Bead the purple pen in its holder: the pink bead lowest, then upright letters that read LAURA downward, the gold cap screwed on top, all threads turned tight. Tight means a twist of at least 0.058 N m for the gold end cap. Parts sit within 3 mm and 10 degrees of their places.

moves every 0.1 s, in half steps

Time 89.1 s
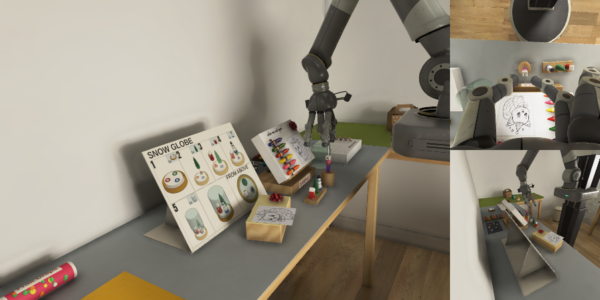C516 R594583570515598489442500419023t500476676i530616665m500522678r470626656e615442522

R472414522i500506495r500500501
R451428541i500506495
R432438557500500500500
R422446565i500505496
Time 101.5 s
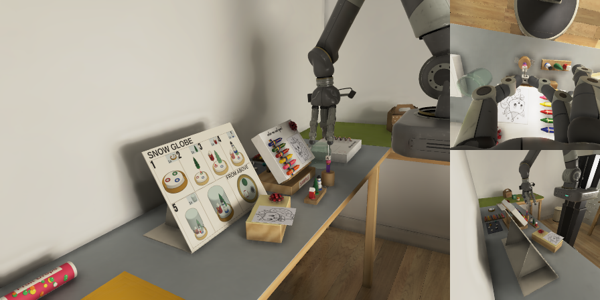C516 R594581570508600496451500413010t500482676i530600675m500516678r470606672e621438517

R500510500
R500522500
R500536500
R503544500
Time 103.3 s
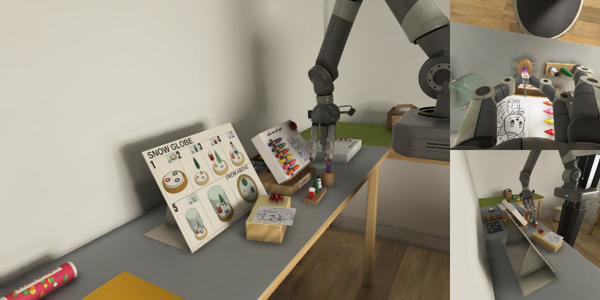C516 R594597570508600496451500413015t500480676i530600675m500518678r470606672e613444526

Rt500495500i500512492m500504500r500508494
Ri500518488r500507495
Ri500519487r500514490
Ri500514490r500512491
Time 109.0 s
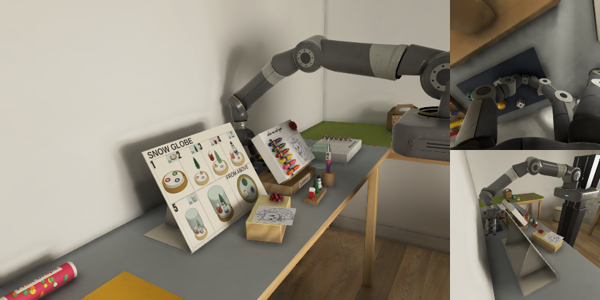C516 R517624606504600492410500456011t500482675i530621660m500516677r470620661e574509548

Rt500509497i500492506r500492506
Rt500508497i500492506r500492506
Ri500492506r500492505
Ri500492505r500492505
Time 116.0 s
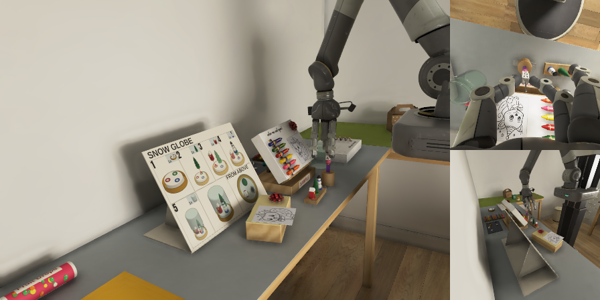C516 R594593570508600496455500411016t500480675i530594677m500519678r470595677e615442524

Rt500497500
Rt500497500i500515492m500502500r500515492
Ri500517491m500502500r500522487
Rt500498500i500517490r500522486
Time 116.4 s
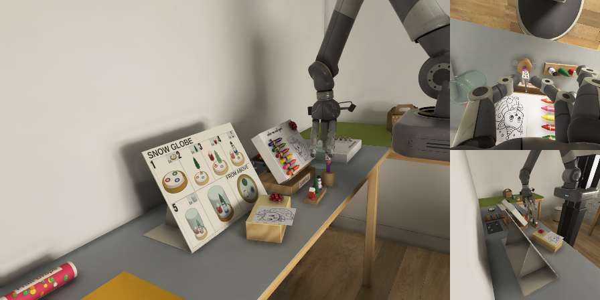C516 R594593570508600496455500411022t500477675i530608669m500521678r470611668e615442524

Ri500516489r500515489
Ri500513490r500510492
Ri500509492
R500496500i500504496r500504497
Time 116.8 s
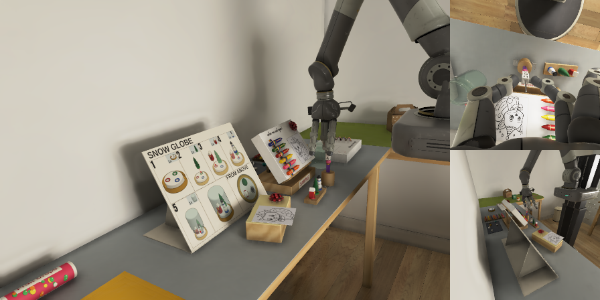C516 R594593570508600496455500411023t500476675i530620661m500522678r470623658e615442524

R500478500i500505496
R500454500i500503497
R498428503i500505496
R489412509500498500500i500502498
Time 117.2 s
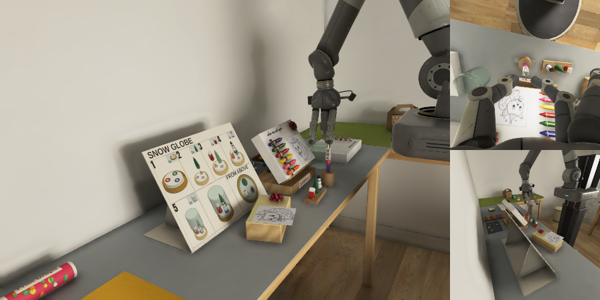C516 R594581570507600496455500411023t500476675i530624658m500522678r470625657e620438519

R466416530500496500500
R443428553502496501500e490502493
R426438565502496501500
R422444567500496503500
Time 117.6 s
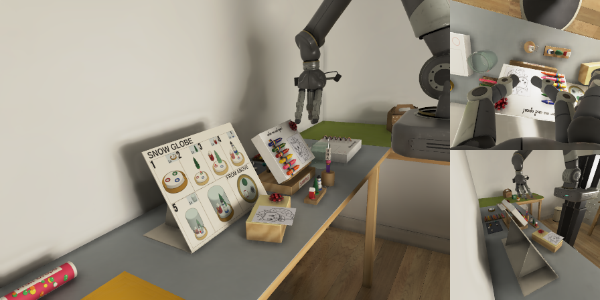C516 R581565582506600497458500409023t500476675i530625657m500522678r470625657e621437516

R422452572500494503500
R419462575502494504500
R415480577504494505500
R414494579503492507500
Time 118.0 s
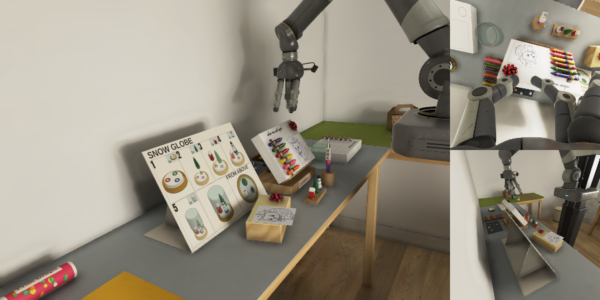C516 R563558598503600498462500408023t500476675i530625657m500522678r470625657e612444525

R416510580503492507500
R417524578504492508500
R418538574504492508500
R422548572504492508500
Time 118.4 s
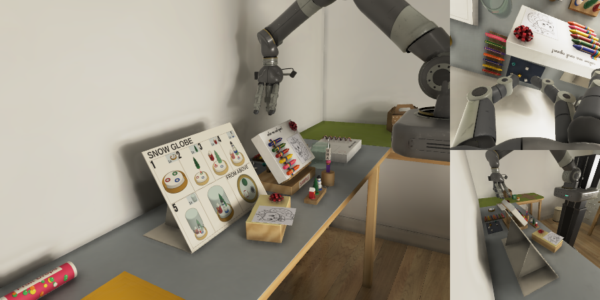C516 R545564615499600500468500405023t500476675i530625657m500522678r470625657e601458539

R424560571504492508500
R430568568504490508500
R440580560504488508500e464596550
R450592553505484511500e475592546
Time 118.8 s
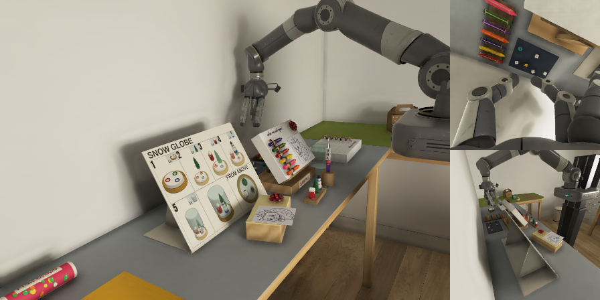C516 R530580628495600501476499403023t500476675i530625657m500522678r470625657e592479552

R463602545503480512500e489586543
R478608538503476512500
R493612530503474512500
R500608520503474512500
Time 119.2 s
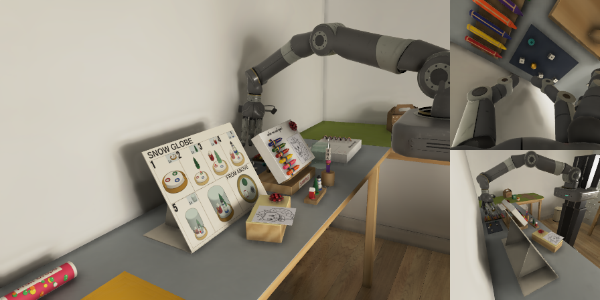C516 R526603636487599500493499400023t500476675i530625657m500522678r470625657e591499561

R505586513502478511500
R507560507501484508500
R505530503
hold
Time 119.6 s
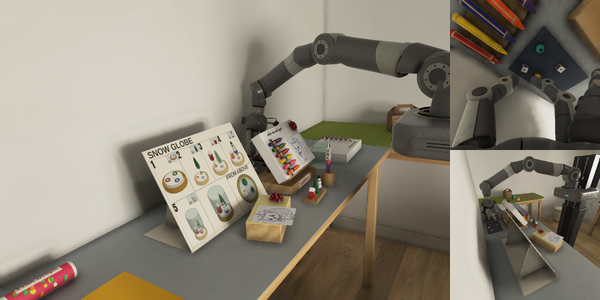C516 R527614637483599499503500400023t500476675i530625657m500522678r470625657e593506565

hold
R500512500
R500526500
R501536498
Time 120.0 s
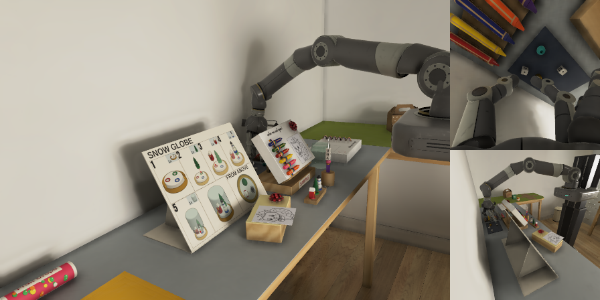C516 R527618637483599499503500400023t500476675i530625657m500522678r470625657e593508566

R500538500
R500532500
R500524500
R500510500
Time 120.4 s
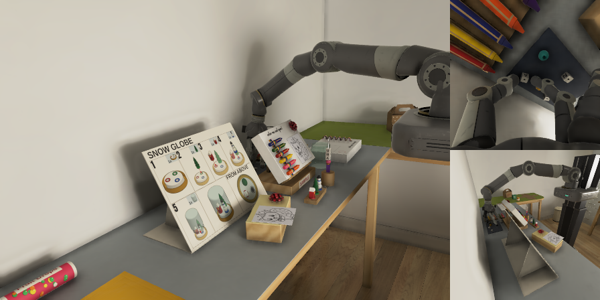C516 R527624637483598499503500400023t500476675i530625657m500522678r470625657e593513567

hold
R500500500
Rt500503500m500497500
Rm500496500
Rt500504501
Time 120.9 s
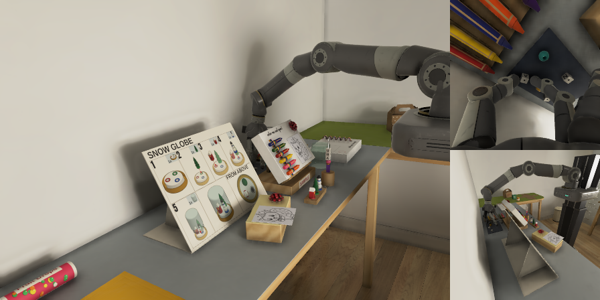C516 R527624637483598499503500400019t500477675i530625657m500520678r470625657e593513567

Rt500504500m500496500
Rt500504500m500496500
Rt500502500m500499500
Rt500503499i500498502m500495498r500499501
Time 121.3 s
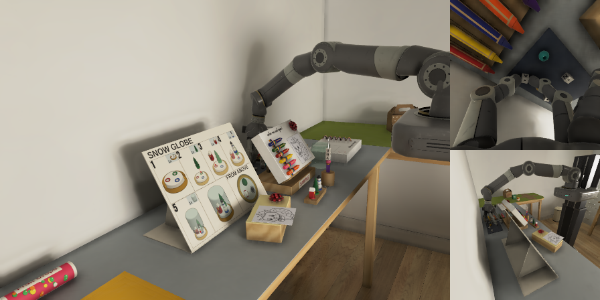C516 R527624637483598499503500400014t500480676i530625657m500517678r470625657e593513567

Rt500506498i500493506m500490496r500495504
Rt500509496i500493506m500486494r500492507
Ri500492506m500488495r500492506
Rt500509497i500492506m500488496r500492506
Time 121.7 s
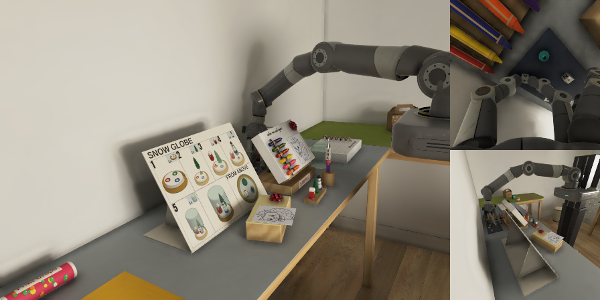C516 R527624637483598499503500400010t500482675i530618663m500515677r470618663e593513567

Ri500492506r500492506
Ri500492505r500492505
R500496500i500492505m500487495r500492505
R500482500i500492505r500492505
